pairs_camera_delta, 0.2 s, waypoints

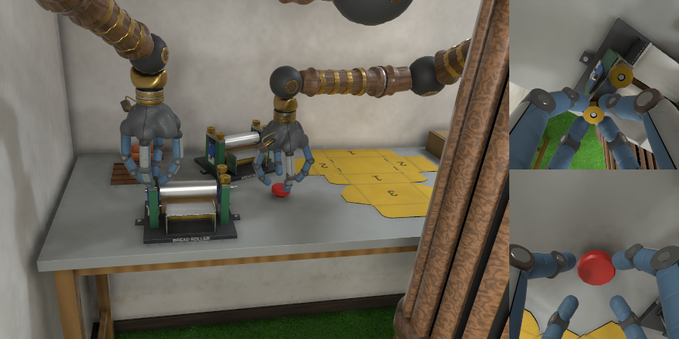R 81 24 1249, 1 86 50, -19 -49 85, 68, tips 0 -43 179, 44 0 179, 0 44 179, -44 0 179. L -236 17 1019, -6 91 41, 3 -41 91, 23, tips 0 21 179, 22 1 178, 1 -21 178, -21 0 179. Base. Camera 594, 6 -91 -41

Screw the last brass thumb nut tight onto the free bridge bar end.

R: position x=+0 y=+0 z=+0 grip=+1 thumb thumb_x=+0 thumb_y=+0 thumb_z=+0 index index_x=+0 index_y=+0 index_z=+0 middle middle_x=+0 middle_y=+0 middle_z=+0 ring ring_x=+0 ring_y=+0 ring_z=+0 | L: position x=+0 y=-1 z=-1 rotation rx=+1.4 ry=-14.7 rz=-6.5 grip=+2 thumb thumb_x=+0 thumb_y=+2 thumb_z=-1 index index_x=+1 index_y=+0 index_z=-1 middle middle_x=+0 middle_y=-1 middle_z=-1 ring ring_x=-1 ring_y=+1 ring_z=-1 | base forward=+0 left=+0 turn_left=+0.0
